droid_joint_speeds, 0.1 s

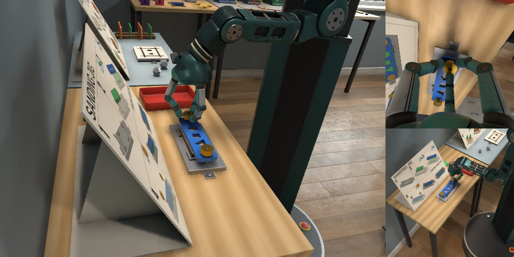R joints 57 -3 95 -15 -55 -156, 253 -305 56, 1 0 -100, -24 97 0, 28, tips 0 -22 151, 20 11 152, -19 11 151. Torso joints 838. Base. Camera 949 -176 432, -85 -14 -51, -21 97 9

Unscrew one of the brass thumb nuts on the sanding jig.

[-0.35, 0.26, -0.31, -1.11, -1.01, 2.19, 0.73, 0.000, -0.027, 0.000, 0.033, 0.022, 0.001, -0.033, 0.017, 0.005, 0.000, 0.000, 0.000, 0.00]
